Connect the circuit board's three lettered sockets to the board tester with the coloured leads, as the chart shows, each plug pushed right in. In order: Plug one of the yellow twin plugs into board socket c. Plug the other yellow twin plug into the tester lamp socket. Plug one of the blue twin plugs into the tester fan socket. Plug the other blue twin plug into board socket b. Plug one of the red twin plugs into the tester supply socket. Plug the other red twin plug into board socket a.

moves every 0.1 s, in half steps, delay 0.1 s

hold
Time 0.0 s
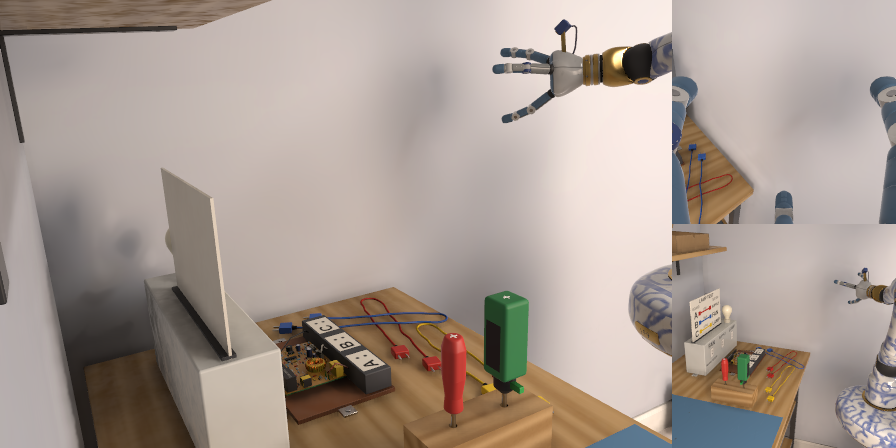C515 R587511557407507537538530588142t500418647i571541647m429541647e685487465

hold
Re484502491
hold
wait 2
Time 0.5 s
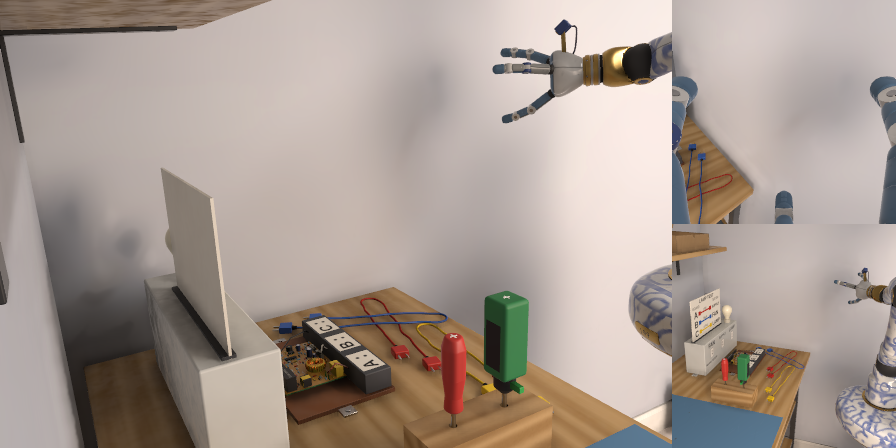C515 R587511557407507537538530588142t500418647i571541647m429541647e683487464

hold
B505497508
B515492523
B527486539
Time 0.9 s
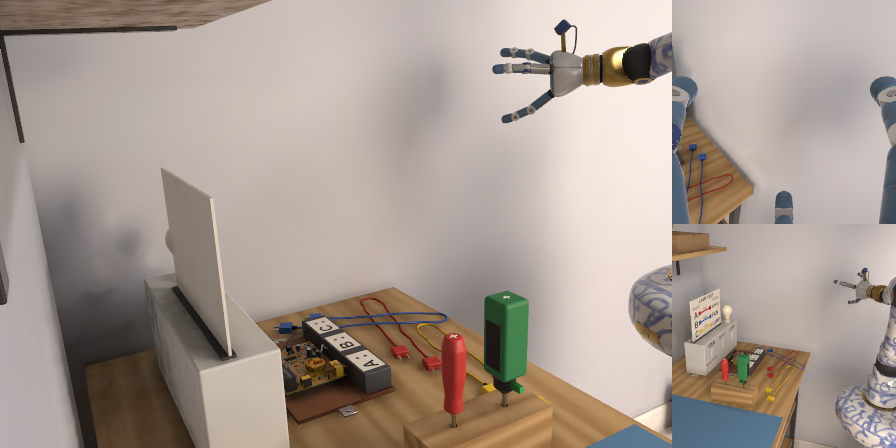C515 R586511555407507536536530588142t500418647i571541647m429541647e681487465

B536483551
B541480559
B542480561
B540481557
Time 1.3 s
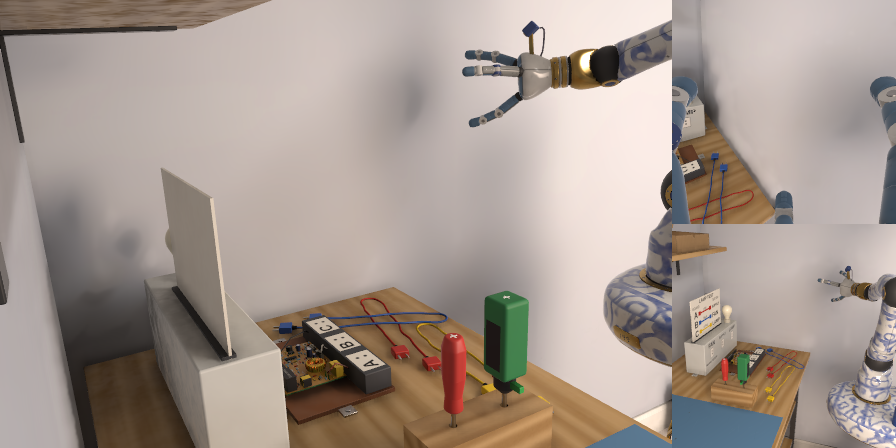C515 R562511544402507521522530593142t500418647i571541647m429541647e670487470

B532484547
B522489533
B511494516
hold
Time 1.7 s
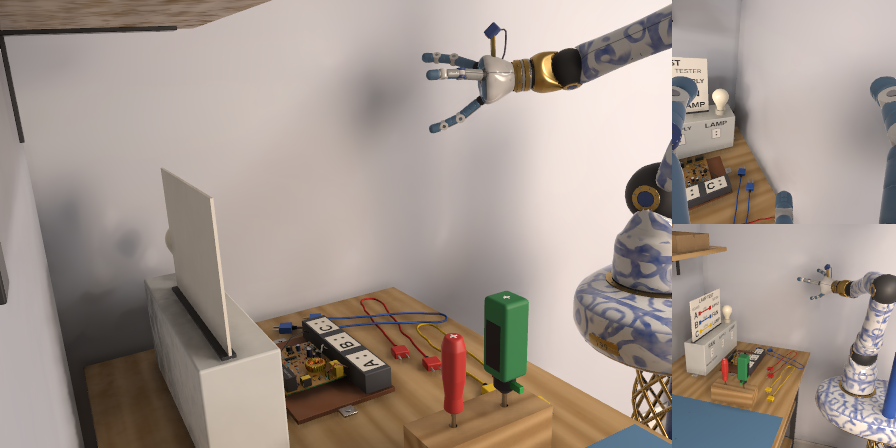C515 R545511533401507510512530595142t500418647i571541647m429541647e664487471

hold
hold
hold
R484518495496492493500t500505500i496498500m504498500
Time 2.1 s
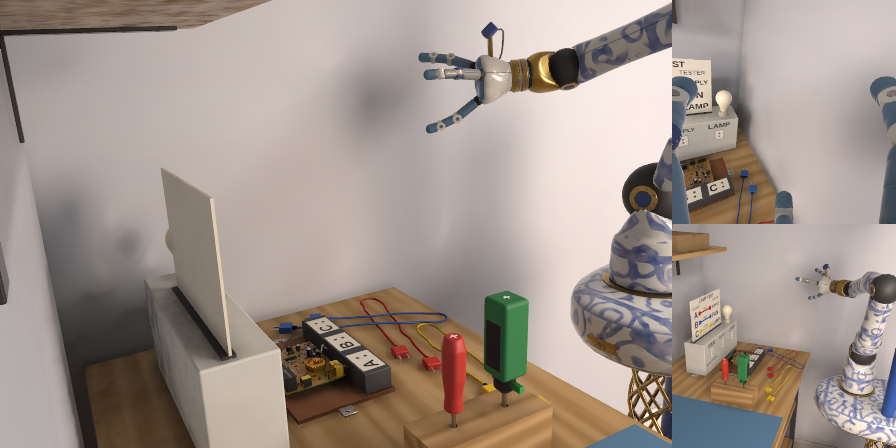C515 R545511532401507509511530595142t500418647i571541647m429541647e663487471

R467540491492484486500t500510500i491495500m509495500
R451564486489478481500t500511500i490494500m510494500
R447578479487474477500t500510500i491495500m509495500
R449588473487472473500t500507500i491495500m509495500
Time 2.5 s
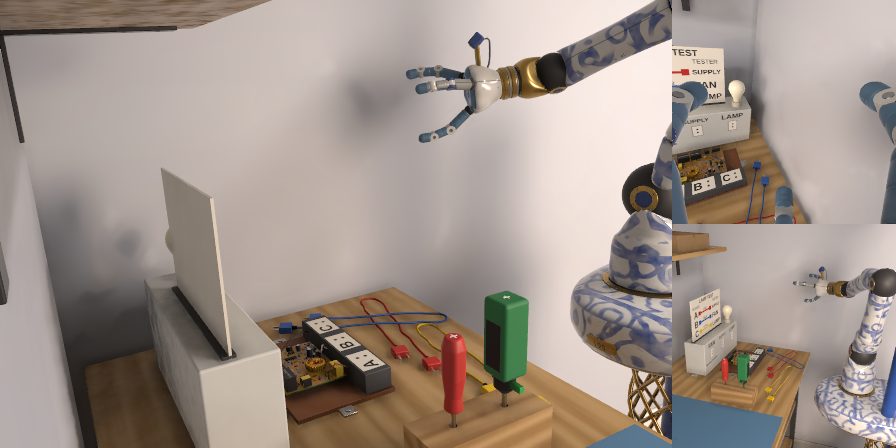C515 R537521529402518496503535594125t500429647i561535647m439535647e655481484

R456590470486470471500t500505500i491495500m509495500
R464592463487470473500t500505500i491495500m509495500
R469594460487470473500t500506500i491495500m509495500
R476596456487470473500t500507500i491495500m509494500
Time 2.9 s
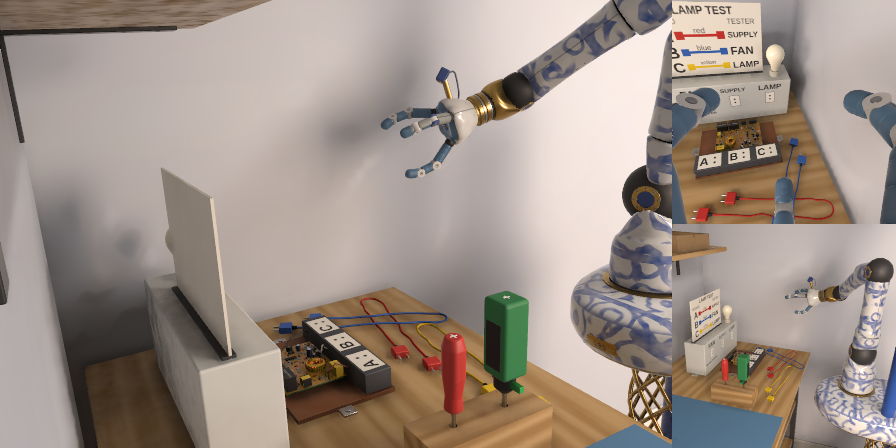C515 R530538523409534476493543590106t500436647i551530647m449530647e645478496

R484596454489470472500t500508500i490494500m509494500
R492594452490470474500t500508500i490494500m510494500
R499594448491472471500t500508500i490494500m510494500
R505592447491470471500t500508500i490494500m511494500
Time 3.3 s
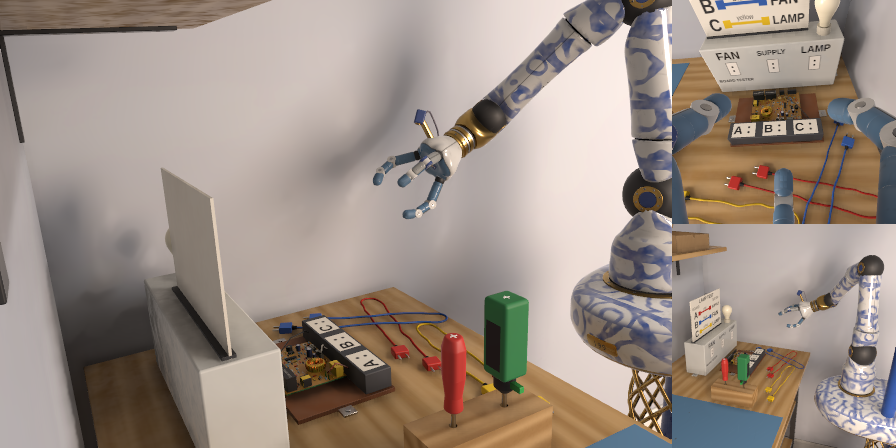C515 R526561511427549452482554582079t500447647i539522647m461522647e626479514

R513590445493470472500t500509500i489494500m511494500e435524556
R520588445493470472500t500512499i495497499m505497499e437528551
R526582447493470472500t500512499i495497499m505497499
R531578444495468471500t500512500
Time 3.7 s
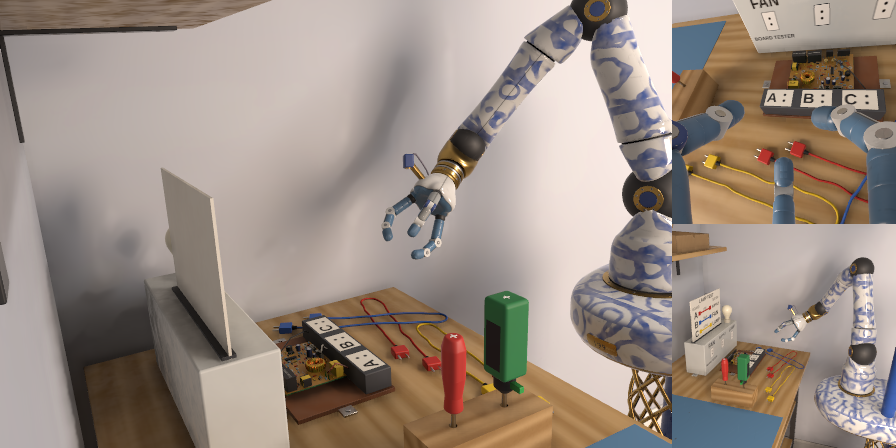C515 R530581499450558436477563574055t500460647i529517647m471516647e612485524

R535574447498466471500t500502500i494497499m506497499
R537570447499466469500t500508498i485491495m515491495
R537564447499466469500t500503500i500500501m500500501
R535560444500466468500t500508498i495497498m505497498
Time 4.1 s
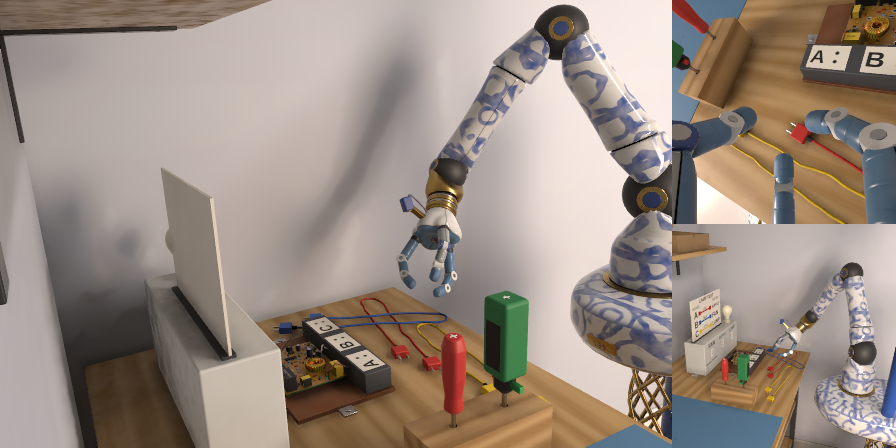C515 R539596487481564426475570567033t500469646i519511644m481511644e598493528

R533556443500466466500t500500501i507504502m493505502
R528560443498470467500
R525564445498474471500
R524560452499480478500
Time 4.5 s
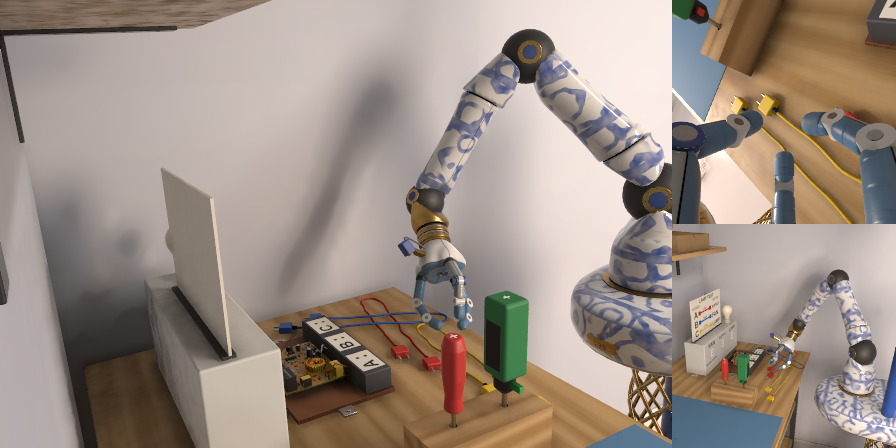C515 R547609476514564425477576560041t500471646i524514646m476514646e583505525

R522550465501488486500
R514530483
R504510495
R502500499500500500500
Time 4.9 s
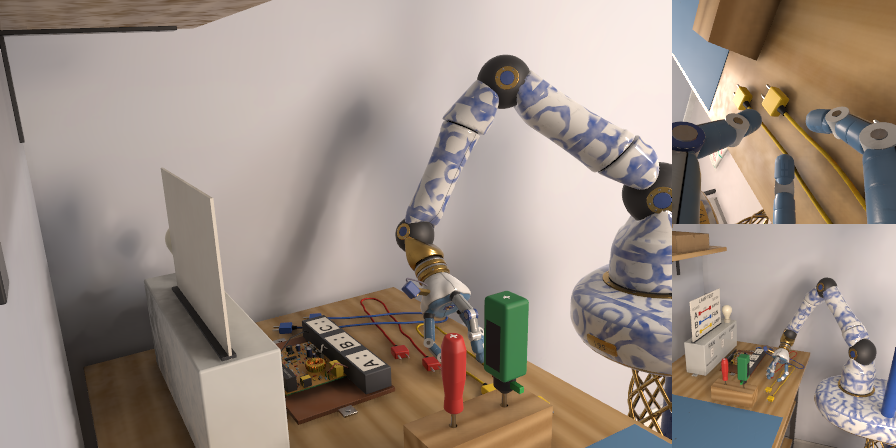C515 R550618470526562426479578559043t500471646i525515646m475515646e577510523

hold
R501500497
R508502482
R514504463
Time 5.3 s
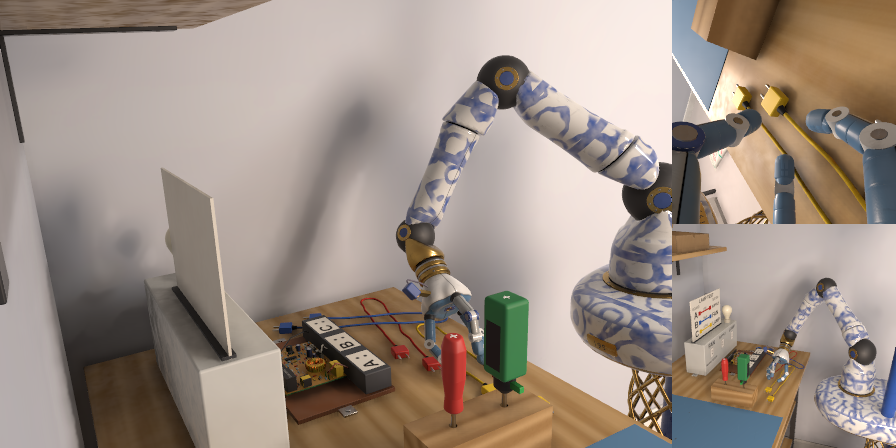C515 R551618469526562426479578559043t500471646i525515646m475515646e577510523

R519506451500498500500
R522508449
R518512458
R512516473
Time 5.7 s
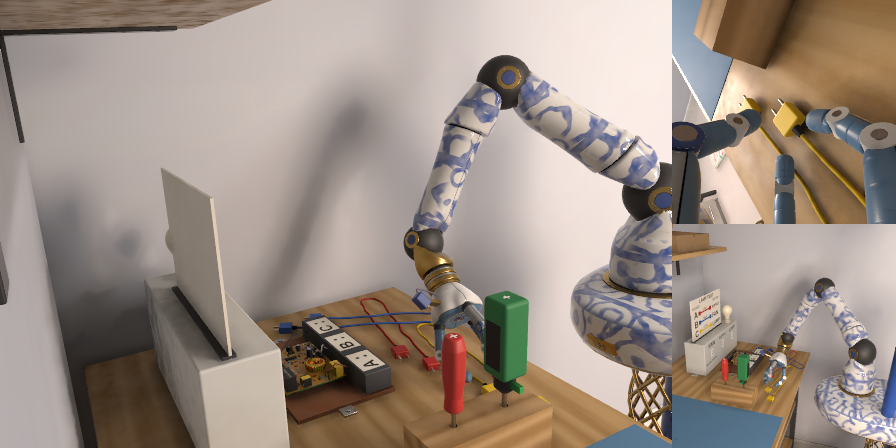C515 R555620459527562427479578558043t500471646i525515646m475515646e576510519

R505518484500500500500
R504518491
R502512495
hold
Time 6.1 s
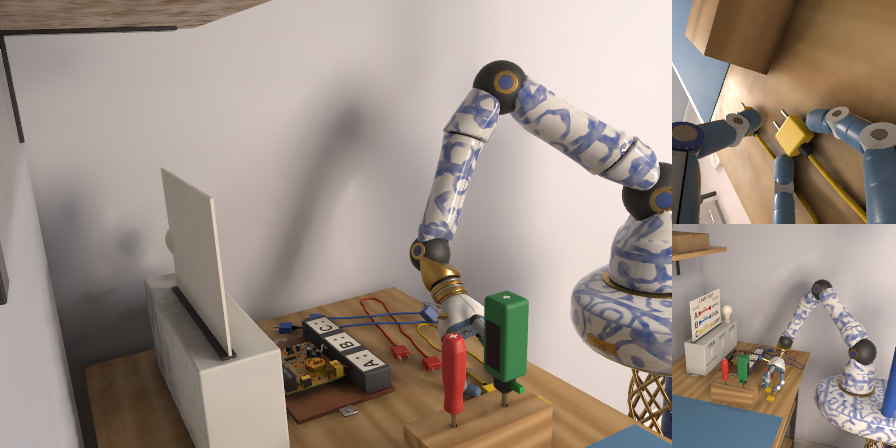C515 R556623456527562427479578559042t500471646i526513646m475513646e574513519

R501504497t500505500i496499501m503500501
Ri492497501m508498501
Rt500505500i496500501m503500501
Rt500505500i495499500m505500500
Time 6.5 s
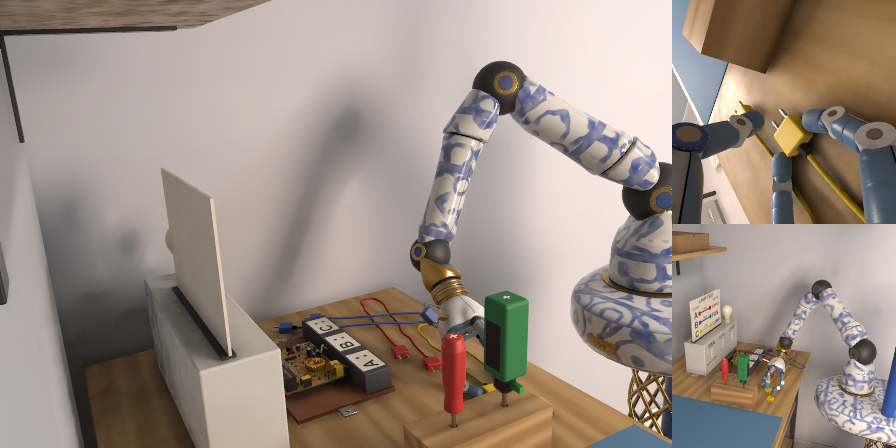C515 R556623456527563427479578559035t500474646i523511647m477511646e574513518

Rt500502500i498501500m502501500
Rt500505498i491496497m509497497
Rt500510496i483492493m517493493
Rt500514494i479489489m522490489
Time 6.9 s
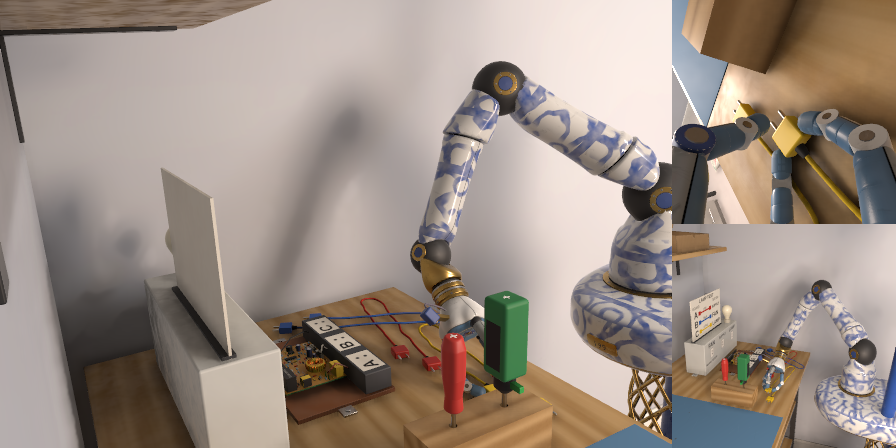C515 R556623456527562427479578559026t500480645i519509647m479509646e574513518

Rt500510496m521492491
Rt500503499i482495492m518496493
R500498500t500498501i484498494m516499494
R500494500t500499501i483498493m517498493
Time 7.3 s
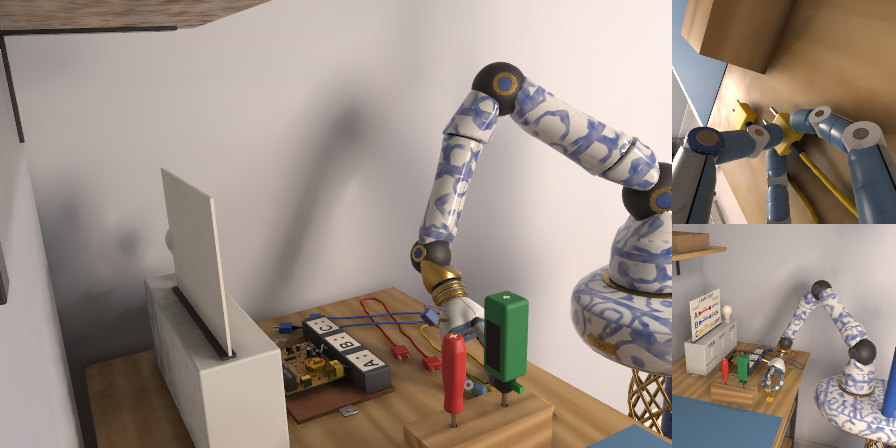C515 R556624456527562427479578559017t500490641i519503646m480504646e574513519

R500486500t500505497i475493487m524494487
R500480500t500511493i469489480m531490481
R500474500i468489480m531490481
R500468500t500508496i468490480
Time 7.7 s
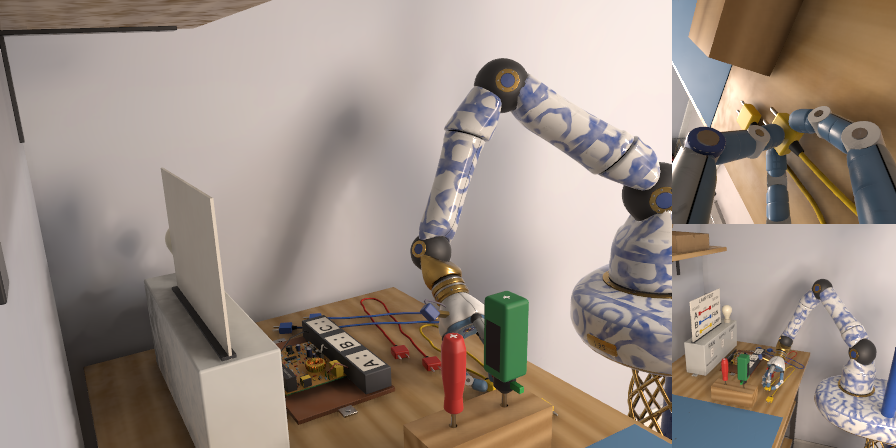C515 R556621456527562427479578559015t500492640i519502645m481503645e575511518

R500464500m532491481
R500464500i468491480
R500472500m532491480
R500486500t500506496
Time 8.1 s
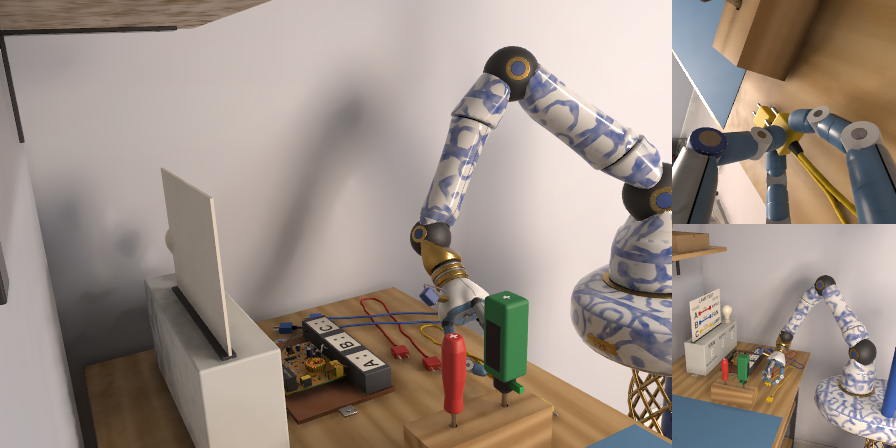C515 R556614456527563427479578559014t500493640i518502645m481503645e579506517

R500496500i468491479
hold
hold
R490482508509500504500t500506497i467491479
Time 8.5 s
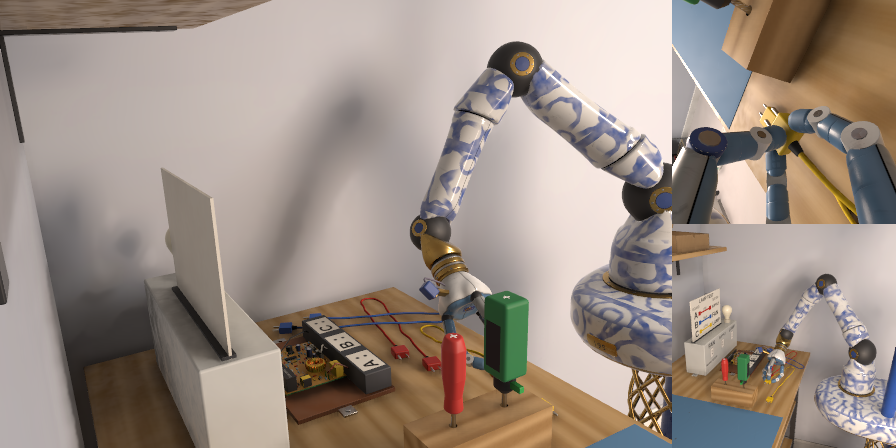C515 R556612456527562427479578559014t500493640i518502645m481503645e580505517

R476468515518500508500
R463466525527498512500i467492479m533492480
R450476534533498514500
R443482541536498515500
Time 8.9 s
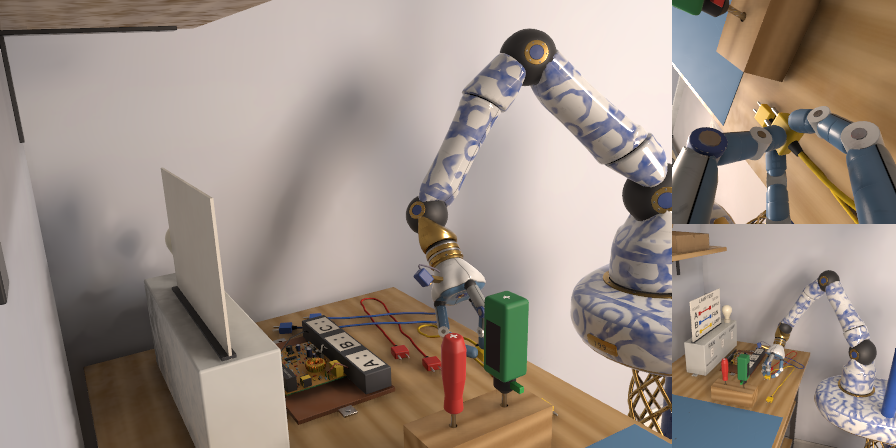C515 R552608459524572435475570567014t500493640i518502645m481503645e585499513

R439484543536498516500
R437486544536498516500m533492479
R437488546536500516500t500505497
R435488547538500515500i466492479
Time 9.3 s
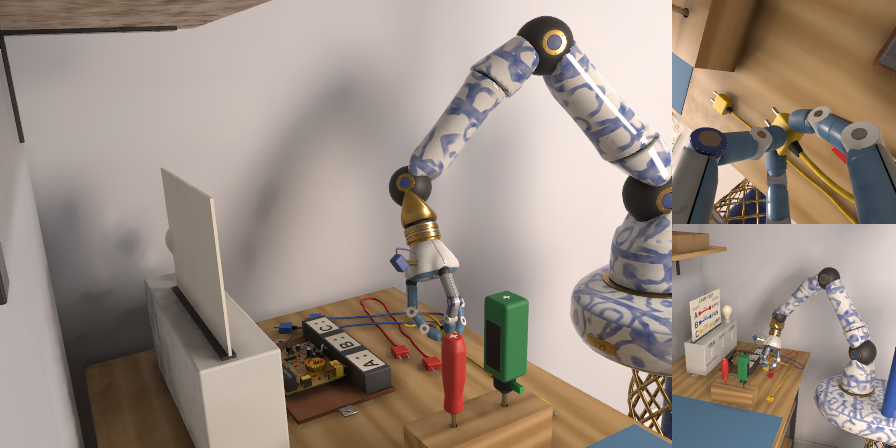C515 R539605469516588455467547582014t500493640i518503645m481503645e589495506

R435488547538498515500
R435488547538498515500
R437488546538498515500e492510473
R437488546536498516500m534493479
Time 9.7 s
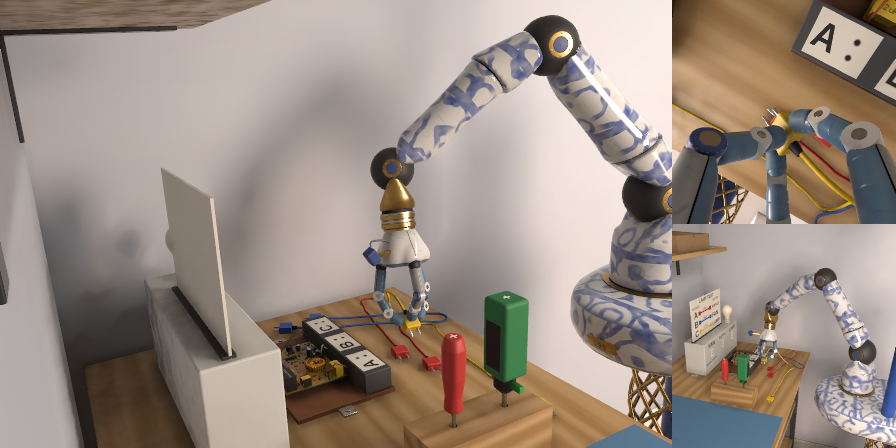C515 R523602481504599483462517591014t500493640i518503645m481503645e588497498

R437488546536498516500
R437488546539498517500t500505498i466493478
R437490544539498517500
R439490543539498517500t500504498
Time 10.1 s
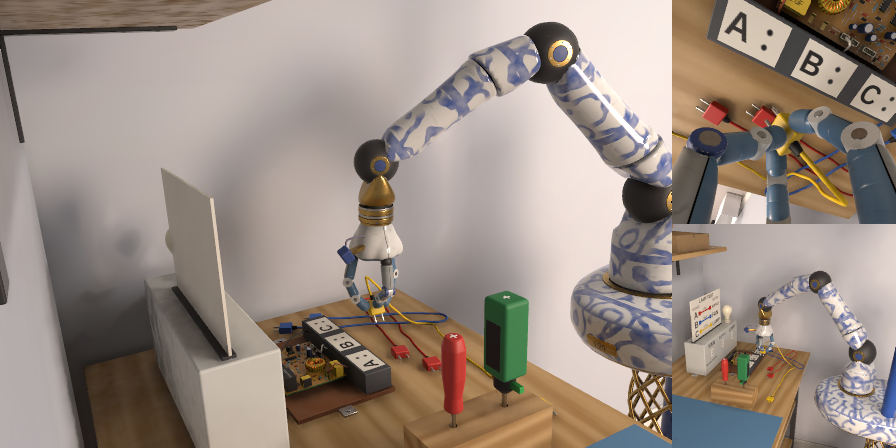C515 R509599492493599510461488591014t500494640i518503645m481503645e585500491

R441492542538498515500i466493479
R443494541538498515500m534493479
R444500540537496518500
R449506535537496518500
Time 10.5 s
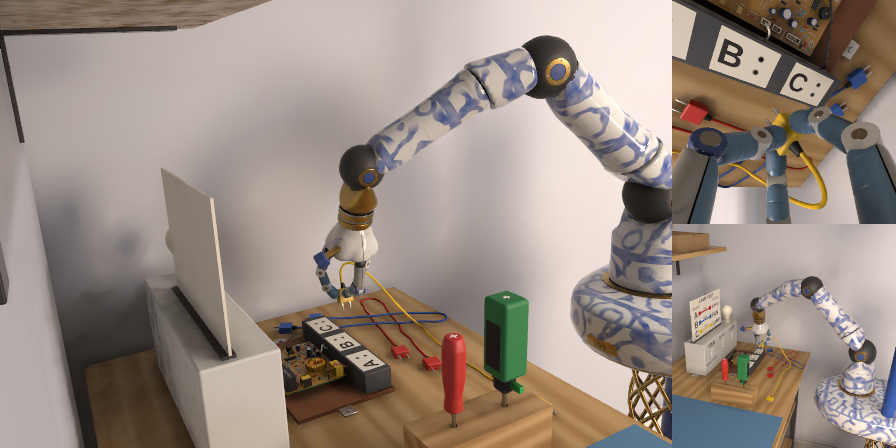C515 R498598500484593532462464585014t500494640i518503645m481503645e582505485

R453514531536496516500
R464526522532498512500t500503498i466493478
R476532515524498510500
R490524508513498507500t500503499
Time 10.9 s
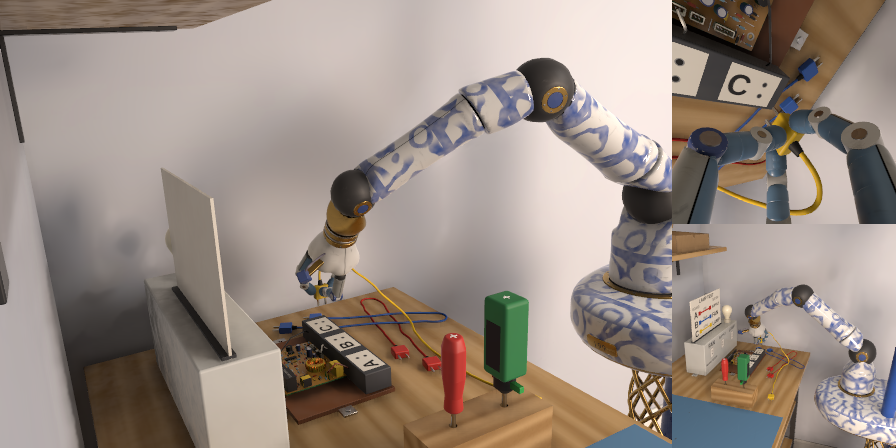C515 R487601507473580554466439572014t500493640i518503645m481503645e577515474

Rm534494479
hold
hold
hold
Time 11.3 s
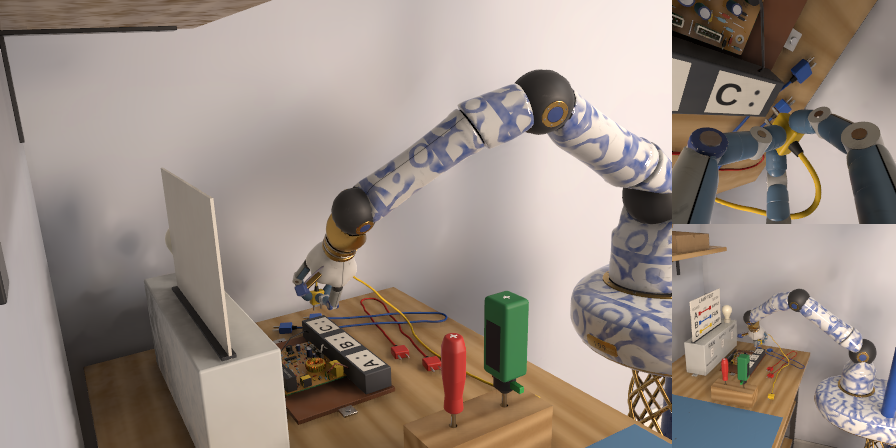C515 R487602508471577557467436569014t500493640i518503645m481503645e577516473

hold
hold
Rt500502499m535494479
hold
R500504500502500499500
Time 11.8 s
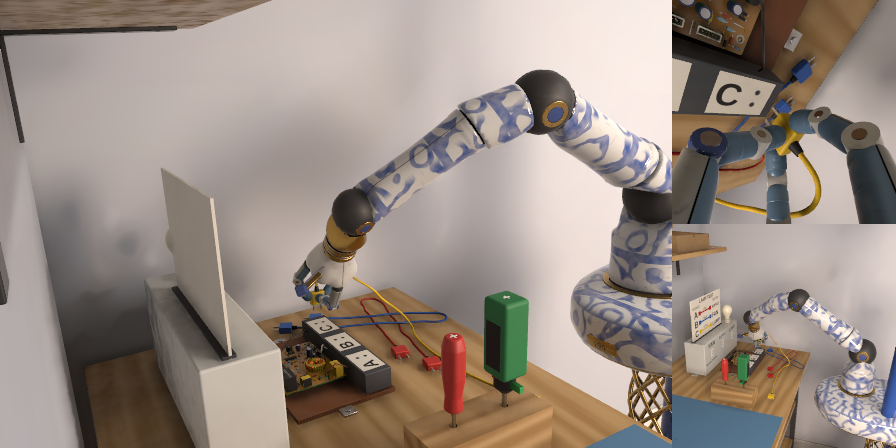C515 R487603508471577557467436569014t500493640i518503645m481503645e577516473

R501514497504500498500m535494478
R500520496
R501520497i465493478
R502520499502502499500
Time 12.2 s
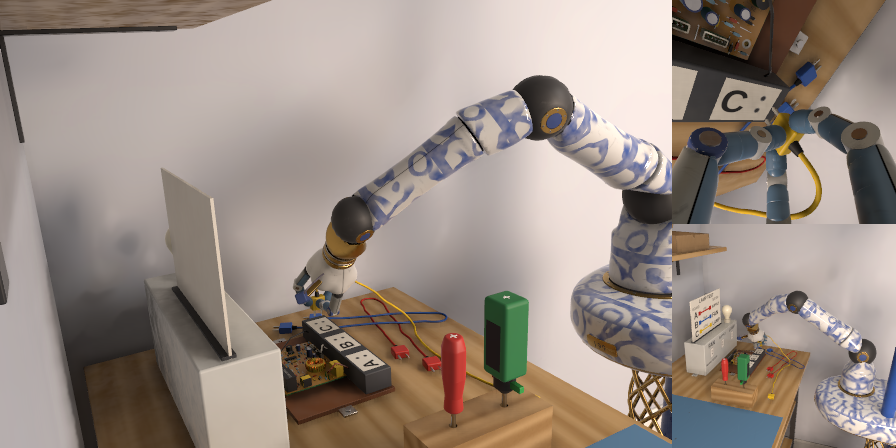C515 R487606508471576558466435568014t500493640i518503645m481503645e576519472

R502518499
R499516498
R500514500t500501499
R500512500t500501500
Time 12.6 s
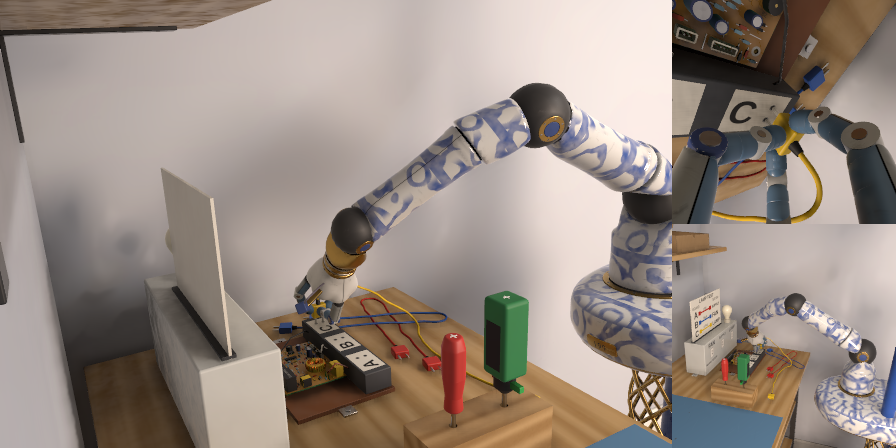C515 R487610508472576559466435568014t500493640i518503645m481503645e574521471

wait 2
Rm535494478
Ri465493477
R499506503
R499510503
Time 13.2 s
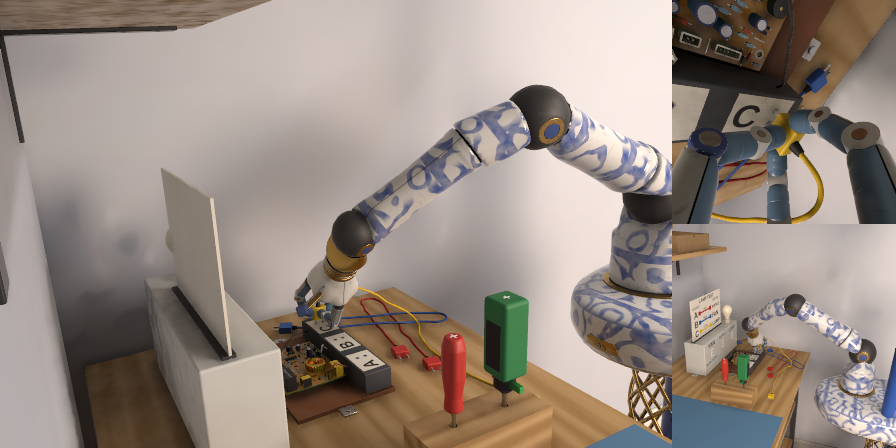C515 R487610507472576559466435568014t500493640i518503645m481503645e574522471

R499516503
R499518503t500500501
R498520505500500500500
R498522505
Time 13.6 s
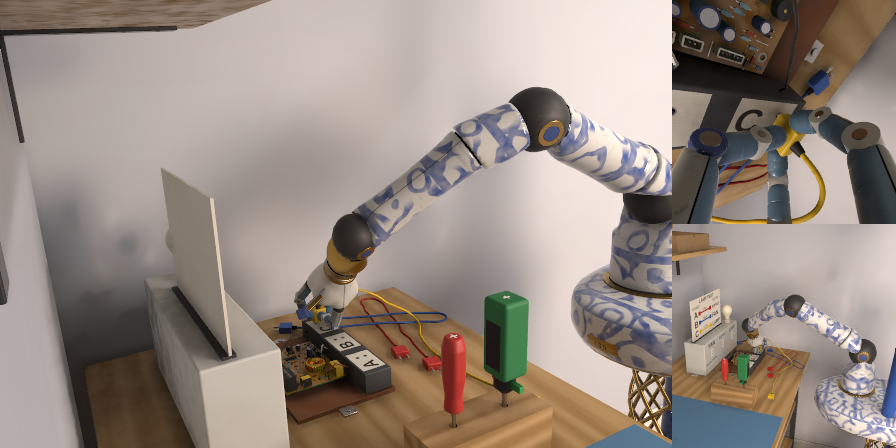C515 R487612507472576559467435568014t500494640i518504645m481504645e574523470

R498522505
Ri465493477
Rt500508495i469488481m531488481
hold
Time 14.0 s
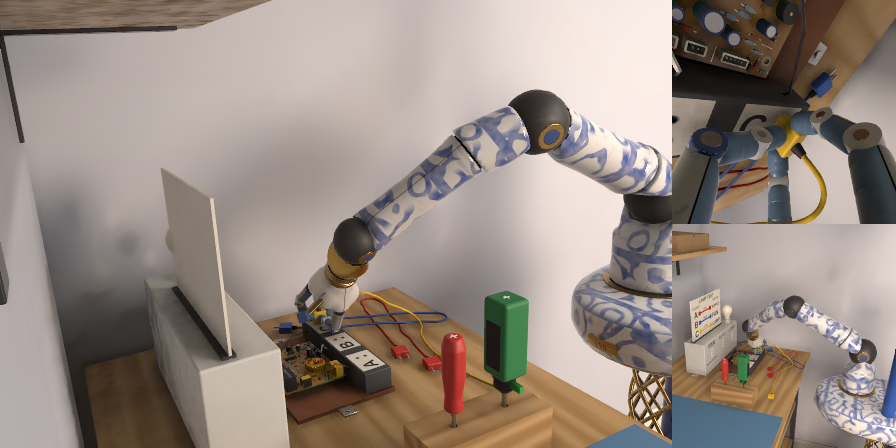C515 R487613507472576559467435568014t500494640i518504645m481505645e574523470

hold
Rt500503498i483494492m517494492
Rt500500501i499500500m501500500
Rt500499500i500501500m500501500
Rt500497501i501501500m499501500
Rt500496501i501501500m499501500
Rt500496501i501501500m499501500
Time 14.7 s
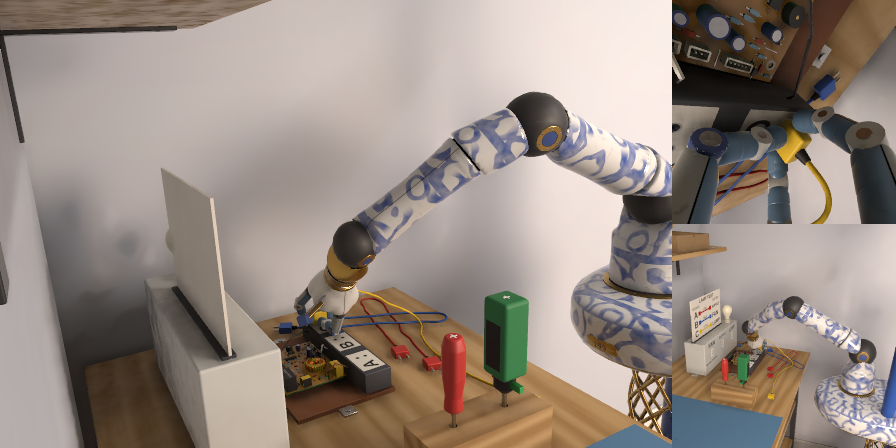C515 R487615508472576559466435568017t500494640i520505646m479506646e573524470

Rt500483504i506507500m494507500
Rt500476506i508510500m494509500
Rt500472508i505507501m496507501
Rt500470509i501503501m500503501
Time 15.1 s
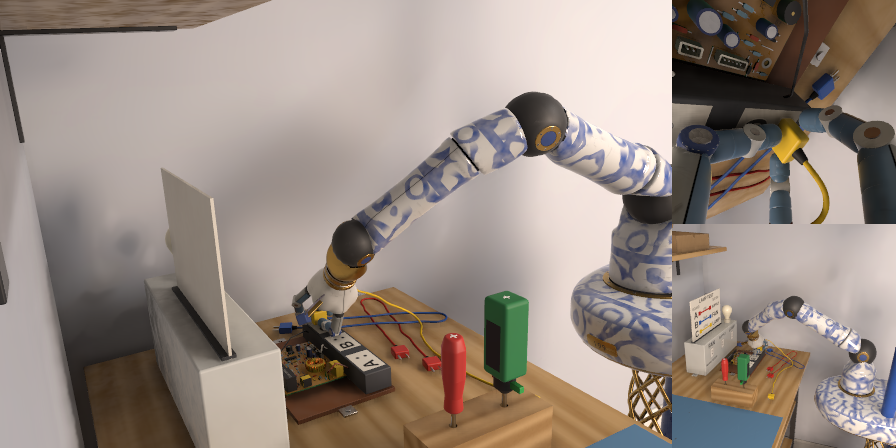C515 R486614508472576559467435568029t500488639i525511646m474511646e573524470

Rt500468509
Rt500466508i499501500
R503512496t500463508m500501500
R502512495t500461508
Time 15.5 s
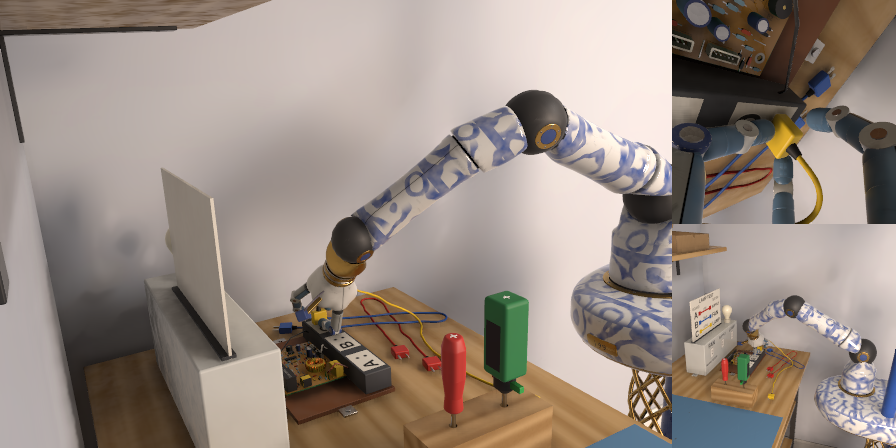C515 R486613509472576559467435568036t500482641i526515647m474514647e573523471

R502510495t500460508
R502508495t500459507
R503502494t500459506
R504496491t500460504
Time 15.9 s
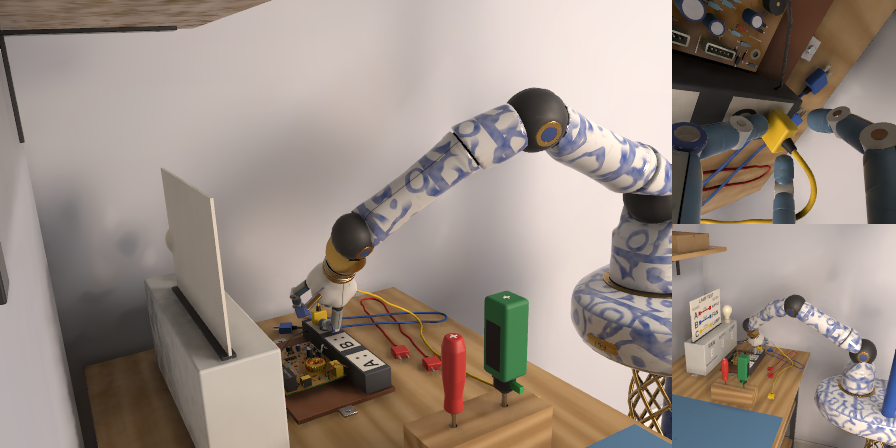C515 R486611509472576559467435568040t500476644i526515647m474515647e574523471

R507482484t500463503
R512466475
R514458467t500477501
R517454465t500491501
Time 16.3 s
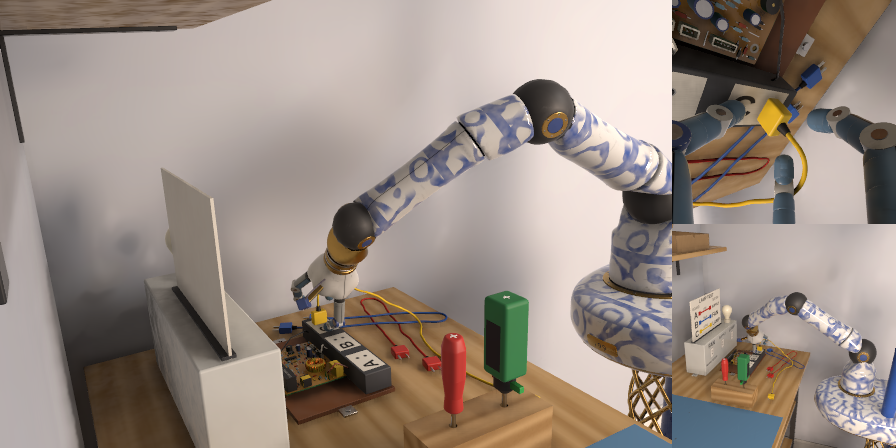C515 R488605505472576558466435568062t500444649i526515647m474515647e578518470

R522454465494500497500t500517501
R533456464485500490500t500527499
R540464464476500486500t500525497
R547480465469500481500
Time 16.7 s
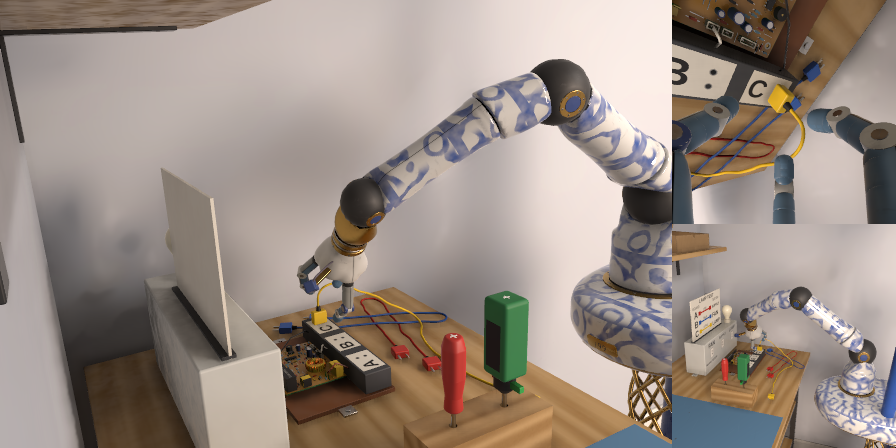C515 R493597498474579555464439571054t500456649i526515647m474515647e582512471

R552494469467498477500
R553504473467498477500
R555508472465498478500t500501500
R558510473465498478500
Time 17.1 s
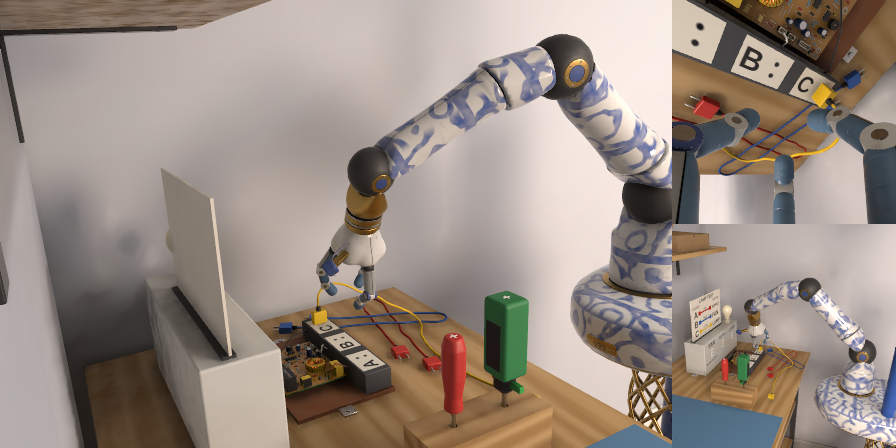C515 R503595491485592536456462581045t500469647i526515647m474515647e586503479

R558512473465498478500
R558514473464498476500
R558514473464498476500
R559514474465498478500e501488547
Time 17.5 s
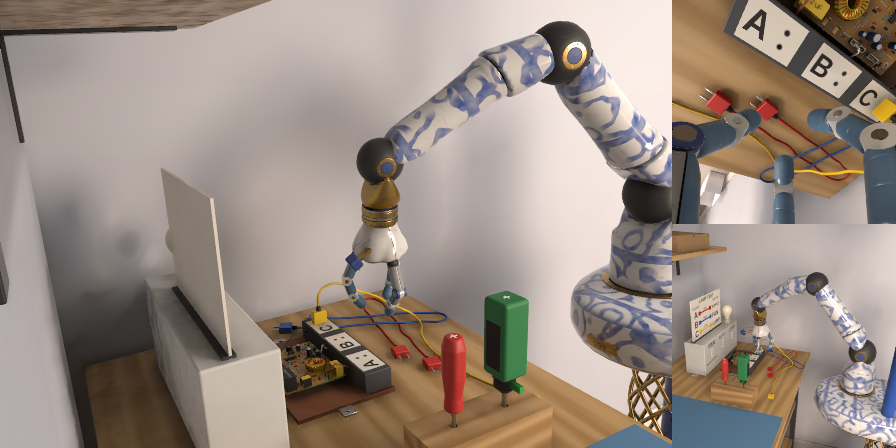C515 R516598484499599512451489587044t500470647i526515647m474515647e588499487

R561514473463498479500
R561516473463498479500
R560516472463498479500
R560516472463498479500
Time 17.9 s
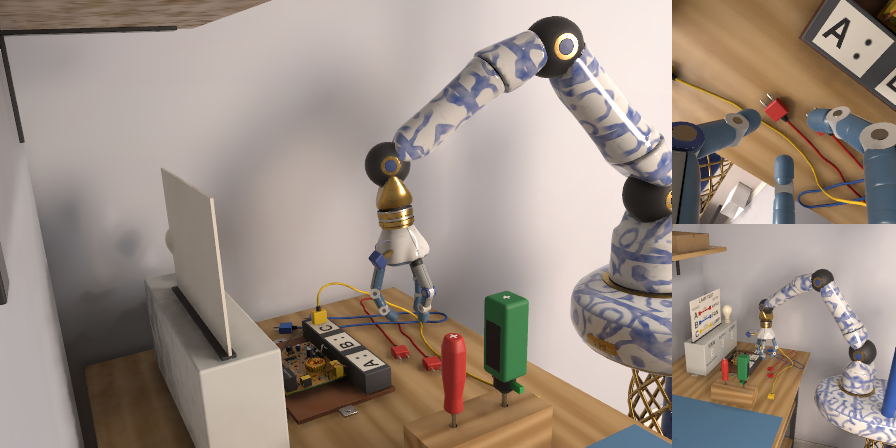C515 R531601477516598485450521584044t500470647i526515647m474515647e588496498

R560516472463498479500
R560518472464498481500
R559518470464498481500
R560520467463498479500
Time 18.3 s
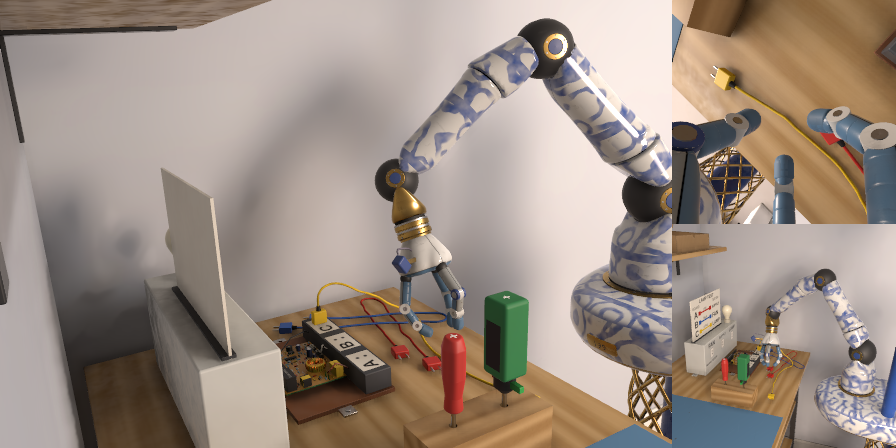C515 R544605470529588462454548574044t500470647i526515647m474515647e586498504

R560524467464498481500
R559530465464498481500
R551534468468498483500
R540540469474500487500
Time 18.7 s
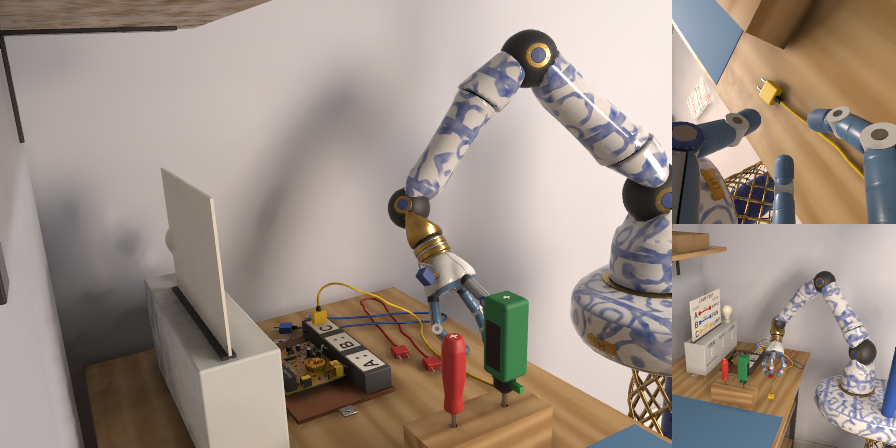C515 R556609462541571442461571559044t500470647i526515647m474515647e580504510

R527532478484500491500
R513516491
hold
hold
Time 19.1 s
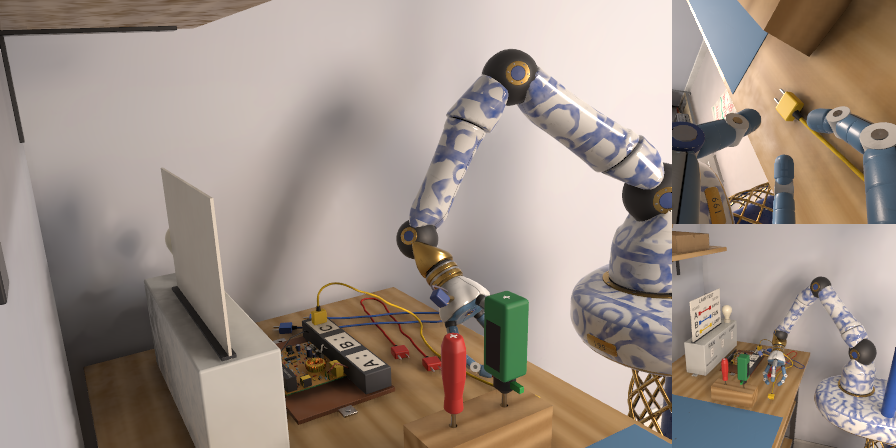C515 R561614458545562436465578552044t500470647i526515647m474515647e576508512

hold
R508508486
R519518471
R525524463
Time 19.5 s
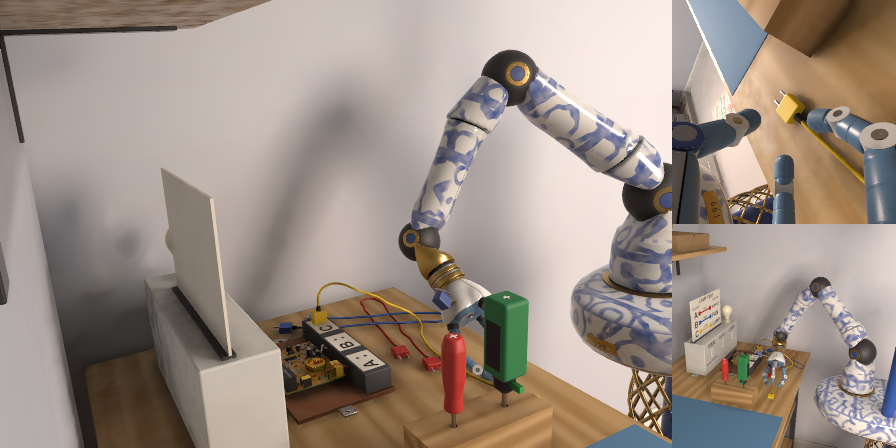C515 R562615456545562436465578551044t500470647i526515647m474515647e576508512

R524526464498500501500
R519524471
R511520483500500500500
R508518489
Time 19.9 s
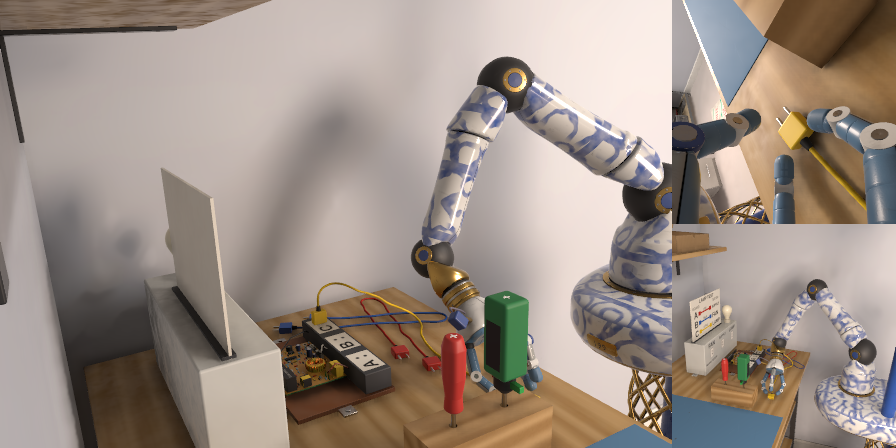C515 R567621449545562436465578551044t500470647i526515647m474515647e573511509

R505518493
R503512496
R502506499
Rt500505500i496500501m505500501
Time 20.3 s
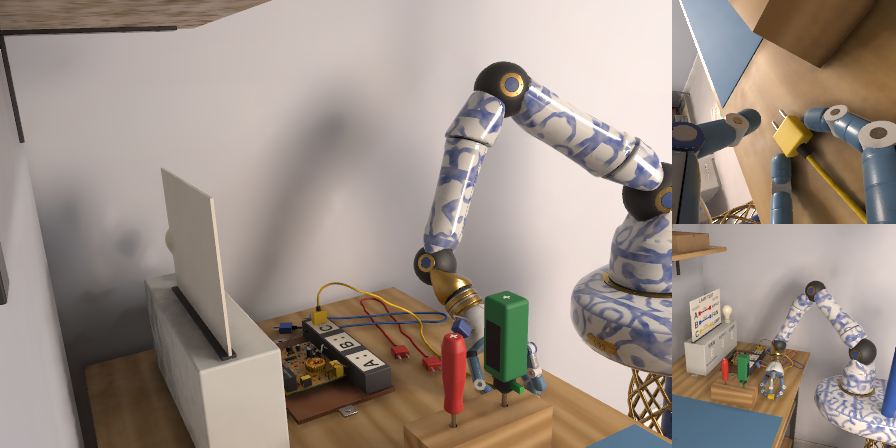C515 R567623449545562436464578551042t500470647i526512646m474512646e572513509

Ri492498501m508498501
Rt500505500i496500501m504501501
Rt500505500i495500500m505500500
Rt500505500i499502500m501502500
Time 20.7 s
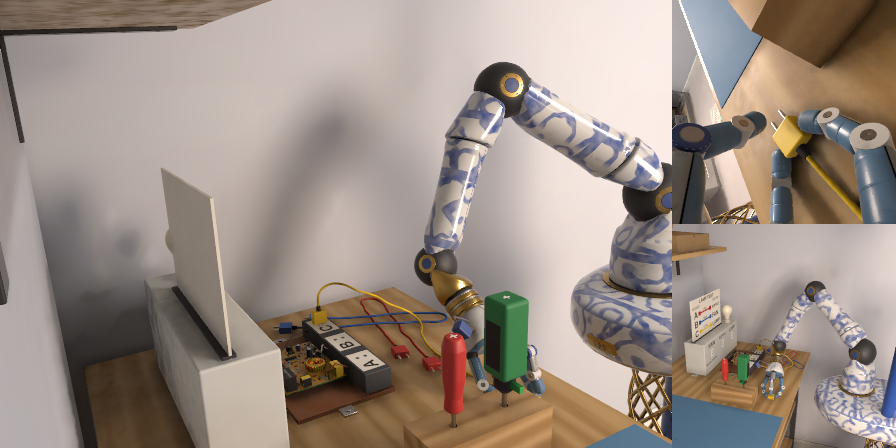C515 R567623448545562436464578551031t500476647i521510647m479509647e572513508

Rt500504498i492498497m508498497
Rt500508495i485494493m515494493
Rt500511494i481491490m519492490
Ri481492491
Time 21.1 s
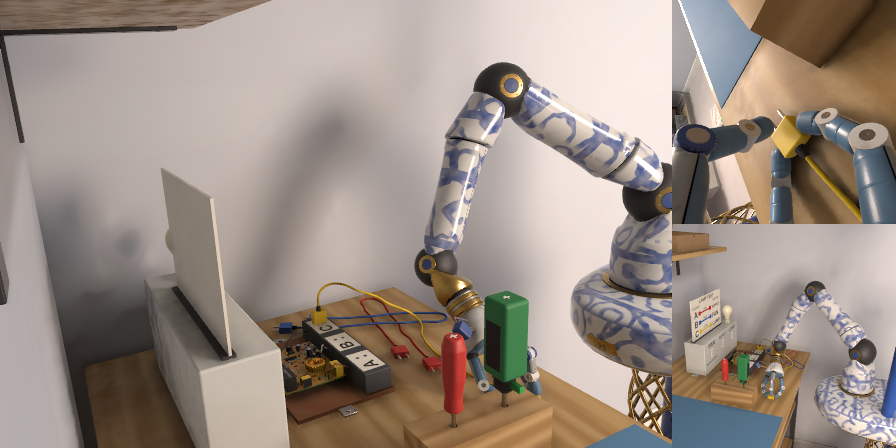C515 R567624448545562436464578551021t500486642i520506645m481506645e572513508

Rt500505498i480493491m520494491
Rt500501500i481496492m519496492
Rt500497501i485499494m516498494
R500498500t500502499i479496490m521495490
R500494500t500505498i476494488m524494488
